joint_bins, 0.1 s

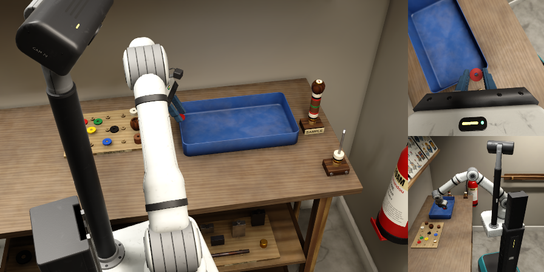R joints -80 44 82 -28 69 -53, 259 558 150, 40 -26 -88, -55 -83 0, 31. Torso joints 551. Base. Camera -71 -582 1138, 25 69 -68, 93 -36 -2

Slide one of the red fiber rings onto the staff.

135 124 135 125 123 124 0 128 128 128 128
